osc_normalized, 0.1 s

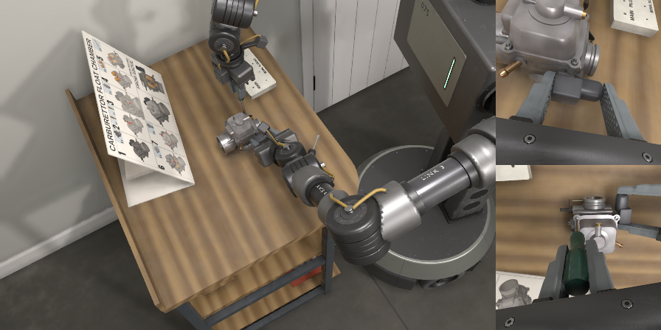R 557 -162 965, 0 1 -100, -43 90 1, 18. L 523 -86 834, 19 -79 -58, -97 -24 0, 50. Base. Camera 624 654 1989, -3 -50 -86, -96 26 -12

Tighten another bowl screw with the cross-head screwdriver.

[-0.007, 0.005, 0.002, 0.003, 0.001, 0.337, 0.85, 0.000, 0.000, 0.000, 0.000, 0.000, 0.000, 0.26, 0.000, 0.000, 0.000]
